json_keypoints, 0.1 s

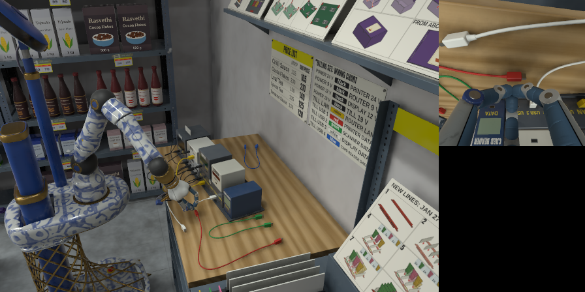R 425 -330 903, 48 -3 -88, 49 84 24, 1, tips 0 -7 144, 6 4 144, -10 5 144. Base. Camera 46 -1435 1790, 37 81 -46, 90 -43 -2
{"arm": {"points": [367.6, -326.9, 1008.7, 419.7, -338.9, 900.7, 430.0, -321.4, 905.8], "thumb": [0.0, -6.9, 144.5], "index": [6.2, 4.1, 143.8], "middle": [-9.7, 5.5, 144.1]}, "base": [0.0, 0.0, 0.000]}

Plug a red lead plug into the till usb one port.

{"arm": {"points": [367.6, -326.9, 1007.5, 419.1, -340.0, 899.2, 430.6, -320.5, 904.8], "thumb": [0.0, -7.8, 146.5], "index": [7.2, 4.1, 146.8], "middle": [-12.0, 7.2, 146.6]}, "base": [0.0, 0.2, 0.000]}
